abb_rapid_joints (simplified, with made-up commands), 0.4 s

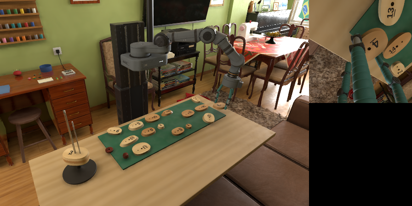R joints -43 11 72 63 -21 60 24, 556 325 861, -7 -12 -99, -8 -99 12, 81. Torso joints 864. Base. Camera 1219 -730 1526, -70 51 -49, 59 81 -1
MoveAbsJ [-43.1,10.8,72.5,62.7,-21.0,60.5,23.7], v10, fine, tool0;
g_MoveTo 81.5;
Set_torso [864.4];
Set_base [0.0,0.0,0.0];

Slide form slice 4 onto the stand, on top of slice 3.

g_MoveTo 73.2;
Set_base [0.0,-18.1,0.0];
